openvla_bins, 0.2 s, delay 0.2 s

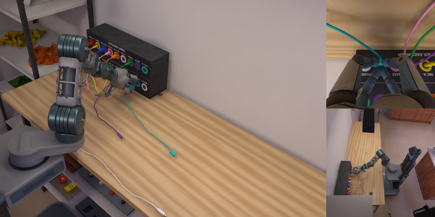R -165 -130 1694, 47 17 87, -21 -93 30, 13, tips 0 -22 156, 21 0 156, 0 10 152, -10 0 152. Base. Camera 1026, 5 -79 -62

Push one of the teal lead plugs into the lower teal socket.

129 127 129 128 128 128 0 128 131 126 122 128 125 128 123 125 132 128 125 128 128 128
